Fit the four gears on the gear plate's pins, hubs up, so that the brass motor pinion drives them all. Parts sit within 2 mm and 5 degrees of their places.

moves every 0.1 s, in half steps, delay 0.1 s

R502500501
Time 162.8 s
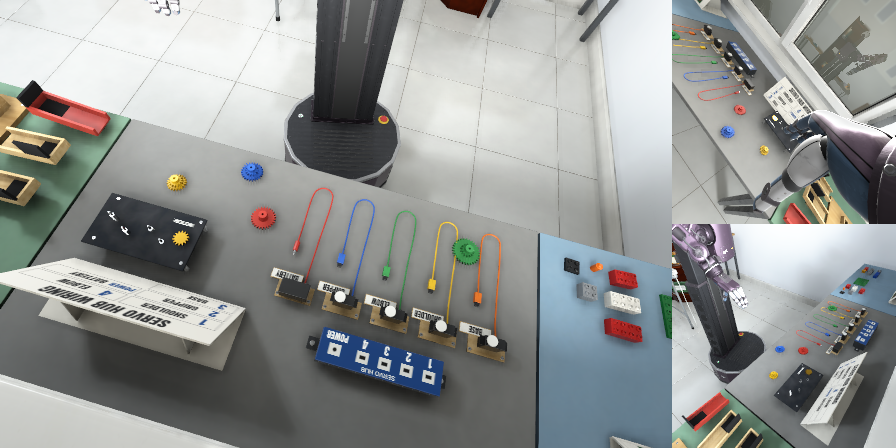C565 R439594399500600500502500400081t513490603i518589604m503590605r489590602l476588586e433505471

B504499500
B515496499
B529493498
B541490497
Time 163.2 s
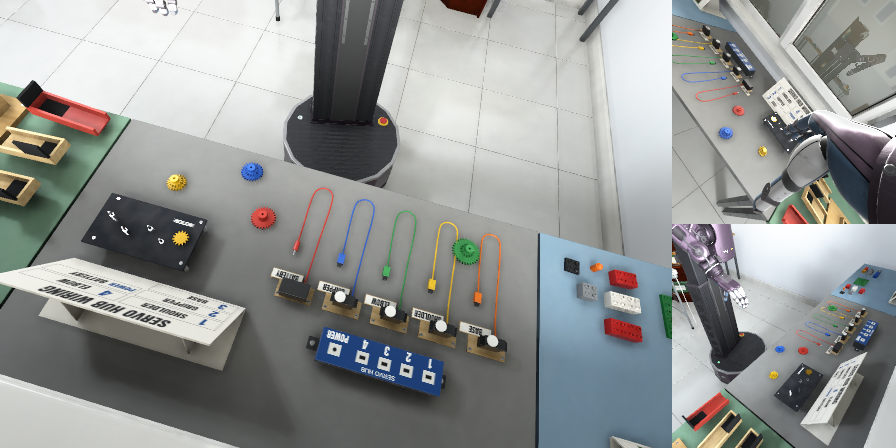C565 R438593397500600499502499400081t513490603i518589604m503590605r489590602l476588586e432505468

B550487497
B556486497
B558485496
B555486496
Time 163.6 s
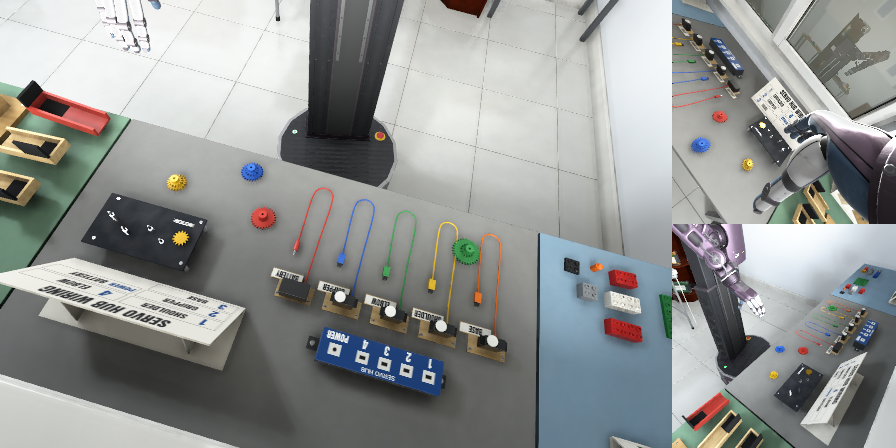C565 R431594374500600500501500400081t513490603i518589604m503590605r489590602l476588586e427505448

B548488497
R505498504 B538491498
R506496507 B526494499
B511497499
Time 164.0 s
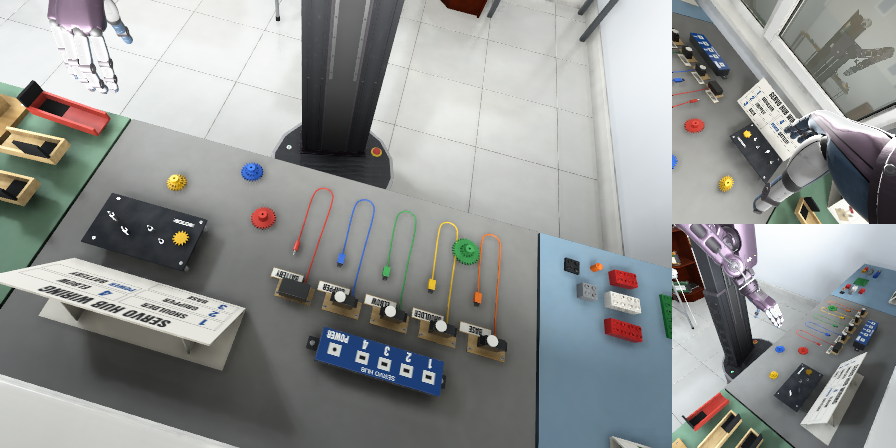C565 R425595354500600501500501400081t513490603i518589604m503590605r489590602l476588586e422505428

hold
hold
hold
hold
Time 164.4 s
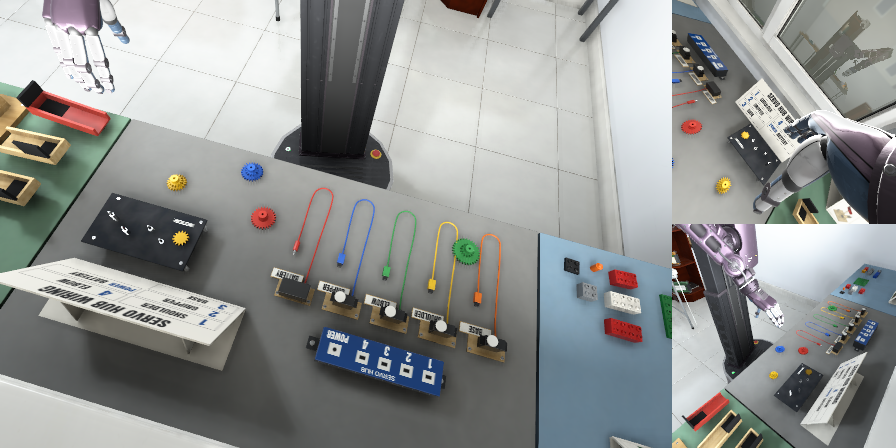C565 R425594355500600500500500400081t513490603i518589604m503590605r489590602l476588586e421505426

hold
hold
hold
hold
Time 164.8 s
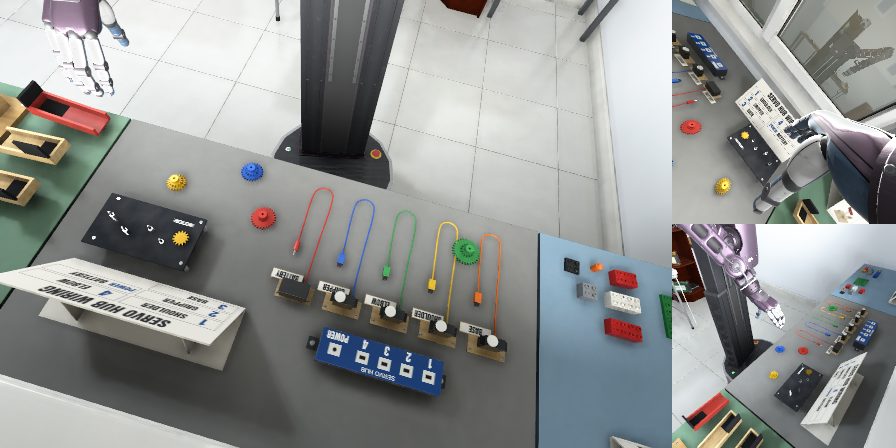C565 R425594354500600500500500400081t513490603i518589604m503590605r489590602l476588586e421505426

Rr500499500
Ri501500500r500485501l500495502
Ri502500500m501500500r501459492l502472506
Rm502500500r502447467l506450491
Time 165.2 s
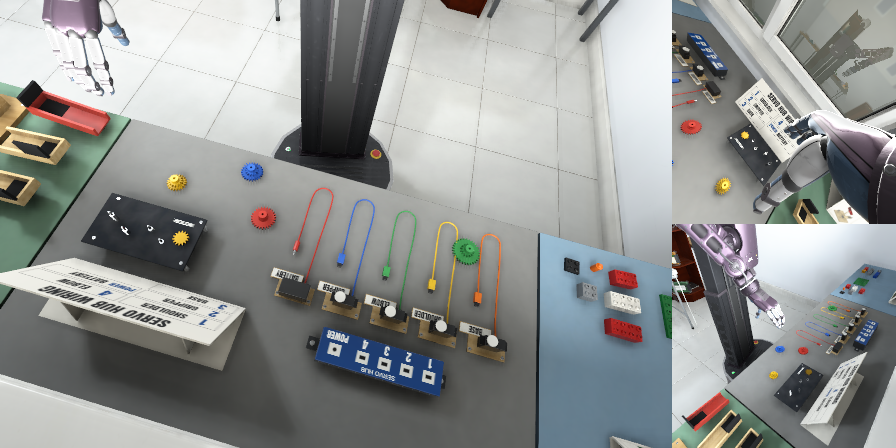C565 R425594354500600500500500400081t513490603i518589604m503590605r490581603l477584587e421505426

Rr502462457l506452467
Rr501484466l502473462
Rr501498485l501495473
Rr500499494
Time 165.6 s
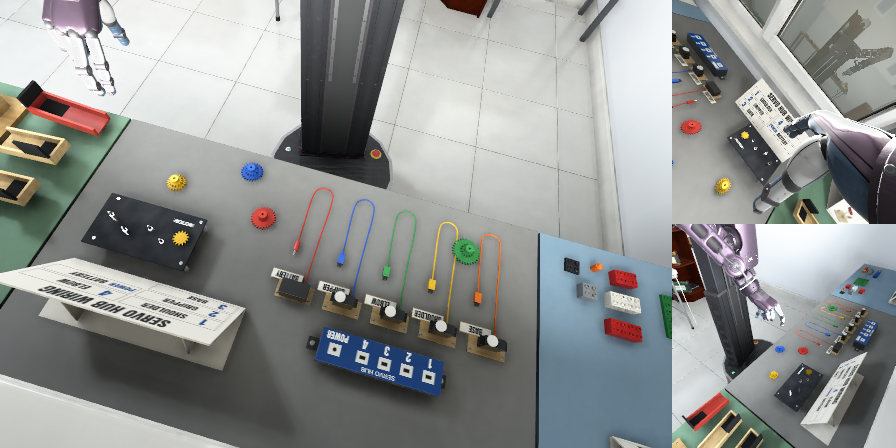C565 R425594354500600500500500400081t513490603i520589604m505590605r491534561l482532557e421505426

Rr500500495l501500496
Re484516513
Rr500500499l500500499e466538529
R502500501e456554538
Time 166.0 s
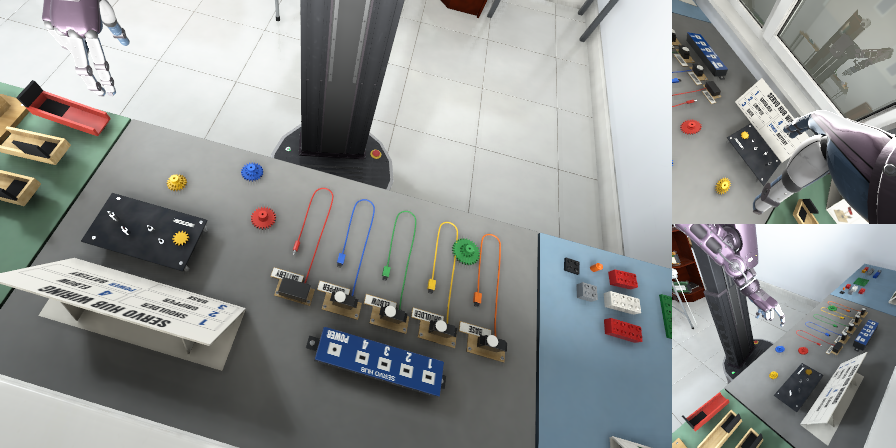C565 R425594354500600500500500400081t513489603i520589604m505590605r492533556l482533550e420506427

Re454562537
R504500500t500504501i500495501m500495500r500501500e457566534
R514512502500492500500t500512501i500485501m500488500e469556517
R524528504500482500500t500511501m500488500
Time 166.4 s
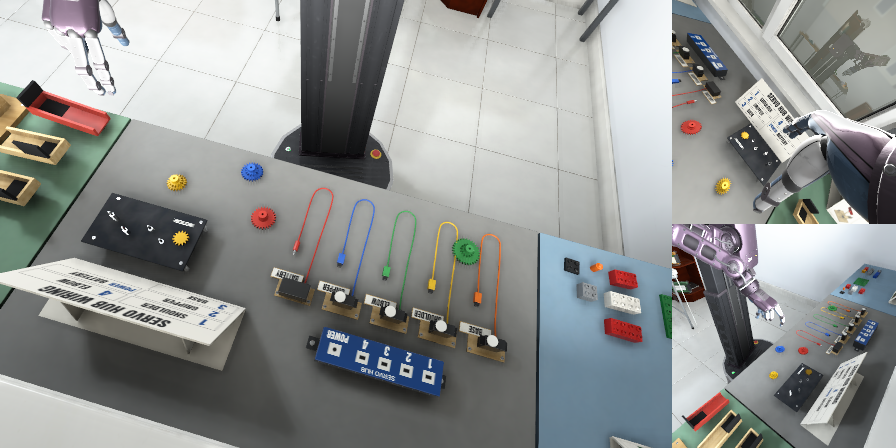C565 R425594354501600500500500400081t513492604i520586605m505587605r492534556l482533550e411518434

R538546507500474500500t500513500i500489500m500488500
R548562509500472500500t500511500i500489500m500488500
R556572512500468500500t500512500i500488500m500488500
R558574511500466500500t500513500i500489500m500488500
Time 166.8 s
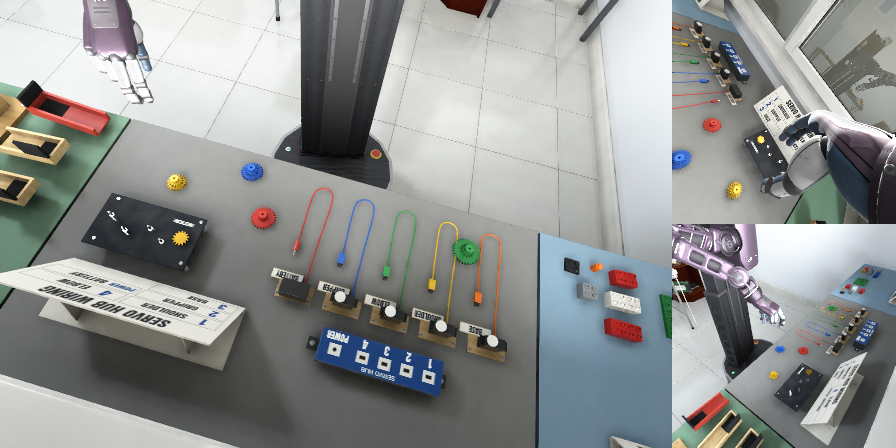C565 R433605356501600500518500402050t513507605i520569606m505571605r492534556l482533550e407527433

R560576512500464500500t500510500i500495500m500495500
R560576512500464500500t500503500i500496500m500495500
R557576513500464500500t500503500m500496500
R557578513500462500500i500497499m500497499r500500499l500500499
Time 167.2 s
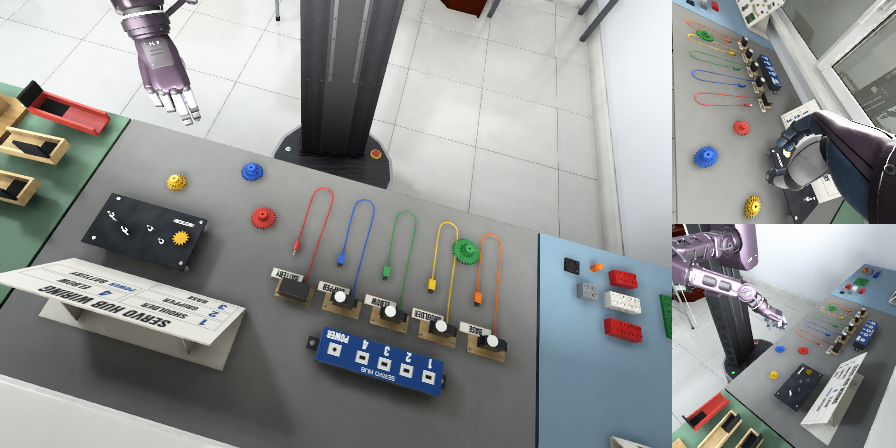C565 R445621358500600500543500410032t513517605i520560606m505562605r492534556l482533550e403544429

R554578512500462500500i500499500m500498500l501500500
R554580512500464500500
R552582511500466500500
R548582509497466501500
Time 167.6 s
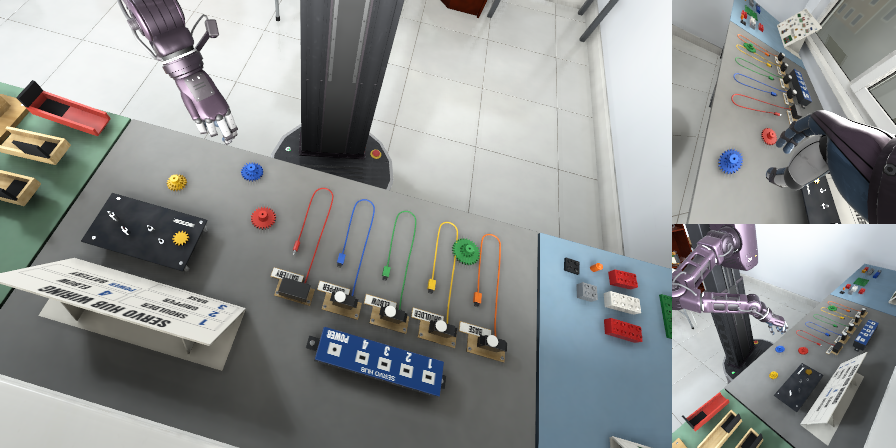C565 R456637361501600501565500424028t513519605i520559605m505559605r492534555l483533550e404574431

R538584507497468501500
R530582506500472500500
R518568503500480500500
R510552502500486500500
